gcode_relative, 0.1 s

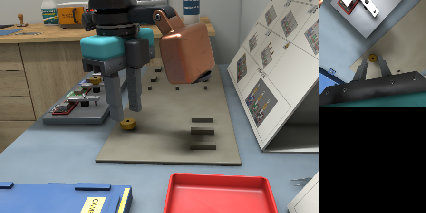R 770 -173 43, 0 1 -100, 71 71 1, 33. Camera 769 -625 230, 11 92 -38, 99 -14 -5

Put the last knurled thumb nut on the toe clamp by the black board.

G91 G1 X0.5 Y0.3 Z-0.1
